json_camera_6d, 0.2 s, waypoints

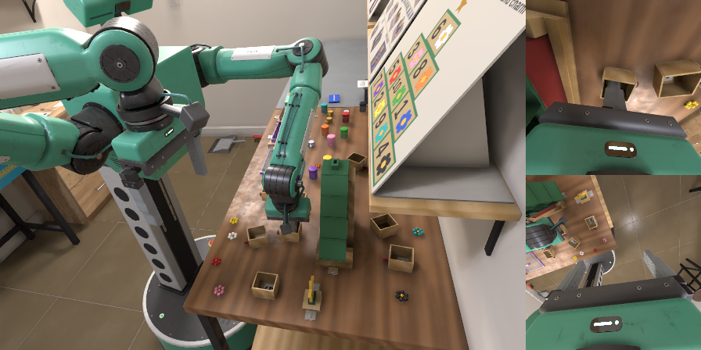R -130 24 501, 14 79 59, -41 59 -69, 110. L 85 150 911, 20 65 73, -96 -2 28, 0. Base. Camera 697, -14 -79 -59
{"right": {"position": [-0.130, 0.024, 0.501], "rotation": [0.899, 0.147, -0.413, -0.414, 0.593, -0.690], "gripper": 0.110}, "left": {"position": [0.085, 0.150, 0.911], "rotation": [-0.202, 0.758, -0.620, -0.959, -0.024, 0.283], "gripper": 0.000}, "base": [0.000, 0.000, 0.000]}

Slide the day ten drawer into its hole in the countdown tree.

{"right": {"position": [-0.130, 0.024, 0.501], "rotation": [0.899, 0.146, -0.413, -0.414, 0.593, -0.691], "gripper": 0.110}, "left": {"position": [0.081, 0.151, 0.912], "rotation": [-0.218, 0.759, -0.614, -0.955, -0.036, 0.296], "gripper": 0.000}, "base": [0.000, 0.000, 0.000]}
